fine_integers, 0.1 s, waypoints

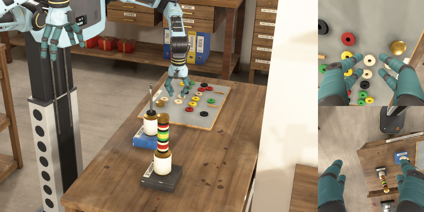R 343 -378 452, 0 0 -100, 0 100 0, 112, tips 19 -66 131, 19 66 131, -19 66 131, -19 -66 131. L 413 227 69, 0 -1 -100, -93 -37 1, 32, tips 19 24 131, 19 -24 131, -19 -25 131, -19 24 131. Base. Camera 1265 -1345 953, -45 76 -47, 85 52 1
34308,-37792,45224,3,-31401,-18,11170,1858,-6589,13114,1857,6577,13118,-1857,6576,13119,-1857,-6575,13119,41283,22695,6945,25985,-17540,-2,3198,1858,2399,13135,1857,-2419,13118,-1857,-2450,13111,-1857,2407,13121,0,0,0

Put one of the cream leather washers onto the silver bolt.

34312,-37811,45238,3,-31409,3,11170,1858,-6583,13117,1857,6567,13123,-1857,6567,13123,-1857,-6567,13123,40966,24374,3745,26021,-17549,-25,3236,1858,2410,13155,1857,-2442,13124,-1857,-2521,13082,-1857,2472,13105,46,-30,-5
